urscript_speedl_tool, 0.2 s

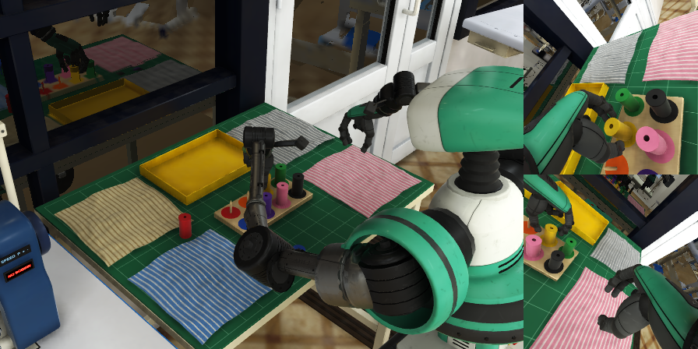R 276 814 1334, 1 100 0, -69 1 72, 38, tips 15 20 124, 24 73 125, 7 73 125, -10 41 66, -22 39 60. L 40 899 1288, 2 100 4, 0 4 -100, 39, tips 15 -19 125, 23 -74 125, 6 -74 126, -10 -40 66, -21 -39 59. Base. Camera 1764, 2 57 82, 100 -4 0

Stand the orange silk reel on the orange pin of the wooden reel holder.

speedl(in_tool([0.000, 0.000, 0.000, 0.00, 0.00, 0.00]), a=5) # right
rq_move(152) # right
set_thumb([0.000, 0.000, 0.000]) # right
set_index([0.000, 0.000, 0.000]) # right
set_middle([0.000, 0.000, 0.000]) # right
set_ring([0.000, 0.000, 0.000]) # right
set_little([0.000, 0.000, 0.000]) # right
speedl(in_tool([0.000, -0.002, -0.018, 0.00, 0.00, 0.00]), a=5) # left
rq_move(123) # left
set_thumb([-0.001, 0.029, 0.000]) # left
set_index([0.000, -0.035, 0.000]) # left
set_middle([0.000, -0.035, 0.000]) # left
set_ring([0.000, 0.000, 0.000]) # left
set_little([0.000, 0.000, 0.000]) # left
set_base([0.000, 0.000, 0.00])
